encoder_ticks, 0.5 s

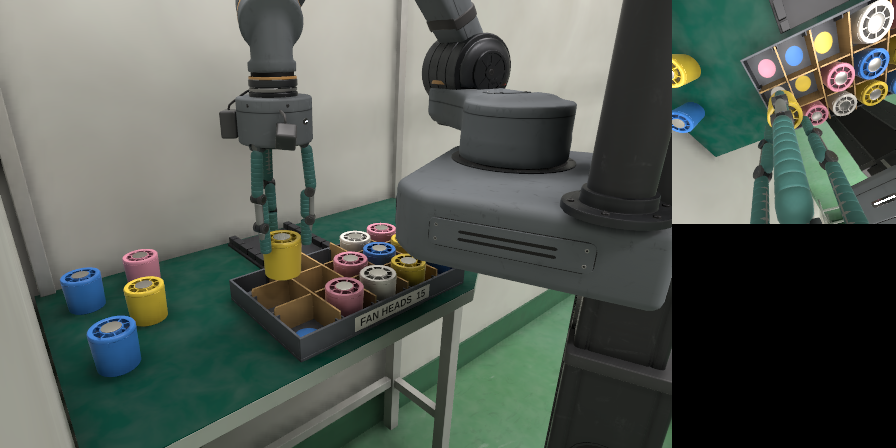R joints 49 -104 24 121 -10 40 46, 342 138 138, 0 1 -100, -2 -100 -1, 56. Torso joints 780. Base. Camera -38 618 389, 48 -80 -36, -86 -51 -1
2605,867,2323,3426,1934,2502,2568,56,780,0,0,2048

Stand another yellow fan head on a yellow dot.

2681,825,2263,3544,1956,2438,2546,50,780,0,0,2048
